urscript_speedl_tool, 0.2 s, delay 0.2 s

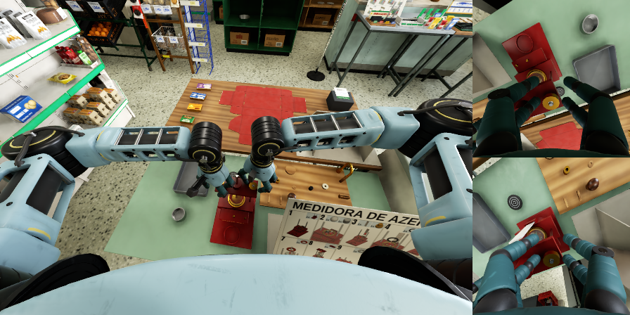R 66 479 220, 0 100 0, 83 0 -56, 34, tips 18 -25 131, 19 25 131, -19 26 131, -19 -26 131. L -64 479 205, 0 100 0, -83 0 56, 35, tips 19 26 131, 19 -25 131, -19 -25 131, -19 26 131. Base. Camera 731, 0 84 55, 100 0 0

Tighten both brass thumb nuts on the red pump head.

speedl(in_tool([0.000, 0.000, 0.000, 0.00, 0.00, 0.00]), a=5) # right
rq_move(193) # right
set_thumb([0.000, 0.031, 0.002]) # right
set_index([0.000, -0.032, 0.000]) # right
set_middle([0.000, -0.027, -0.001]) # right
set_ring([0.000, 0.029, 0.000]) # right
speedl(in_tool([0.000, -0.001, -0.002, 0.00, 0.01, -0.02]), a=5) # left
rq_move(193) # left
set_thumb([0.000, -0.033, 0.004]) # left
set_index([0.000, 0.029, 0.000]) # left
set_middle([0.000, 0.034, -0.004]) # left
set_ring([0.000, -0.032, 0.001]) # left
set_base([0.000, 0.000, 0.00])
